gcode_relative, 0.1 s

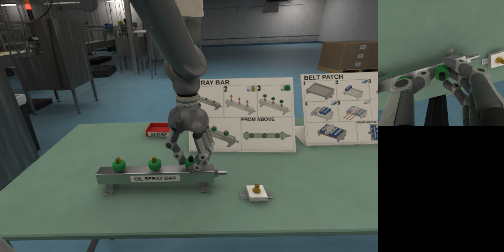R 587 95 101, 0 0 -100, 15 -99 0, 31, tips 0 -25 176, 30 17 176, 0 29 178, -30 17 176. Base. Camera 136 -179 458, 78 47 -42, 50 -86 -4

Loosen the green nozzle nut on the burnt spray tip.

G91 G1 X0.6 Y-0.3 Z0.2 A-0.1 B-0.1 C11.7 S15.5
M100 (thumb) 0.0 -1.6 0.3
M100 (middle) 0.0 1.5 0.2
